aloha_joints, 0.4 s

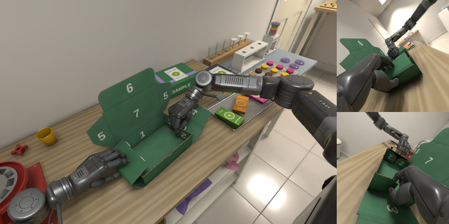R joints 83 45 -82 80 137 -65 -67, 500 -116 39, -13 35 -93, 2 94 35, 0, tips 16 44 119, 22 55 124, 5 41 64, -9 38 58, -20 38 54. L joints 63 55 -60 90 144 -58 -78, 487 150 66, 5 -62 -78, -6 78 -62, 38, tips 15 -36 124, 21 -89 125, 4 -90 125, -13 -90 121, -27 -95 107. Torso joints 229. Base. Camera 167 178 585, 57 -43 -70, -63 -77 -4
[1.106, 0.968, -1.042, 1.568, 2.506, -1.019, -1.360, 0.40, 0.015, -0.036, 0.124, 0.021, -0.089, 0.125, 0.004, -0.090, 0.125, -0.013, -0.090, 0.121, -0.027, -0.095, 0.107, 1.457, 0.781, -1.431, 1.401, 2.388, -1.129, -1.163, 0.00, 0.016, 0.044, 0.119, 0.022, 0.055, 0.124, 0.005, 0.041, 0.064, -0.009, 0.038, 0.058, -0.020, 0.038, 0.054, 0.229, 0.000, 0.000, 0.000]

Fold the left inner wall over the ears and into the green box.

[1.241, 0.907, -1.164, 1.616, 2.345, -0.948, -1.177, 0.35, 0.015, -0.041, 0.122, 0.021, -0.089, 0.125, 0.003, -0.089, 0.126, -0.013, -0.090, 0.121, -0.027, -0.095, 0.107, 1.441, 0.764, -1.439, 1.366, 2.400, -1.154, -1.166, 0.00, 0.019, 0.051, 0.117, 0.021, 0.043, 0.118, 0.005, 0.040, 0.064, -0.010, 0.038, 0.059, -0.020, 0.039, 0.056, 0.230, 0.000, 0.000, 0.000]
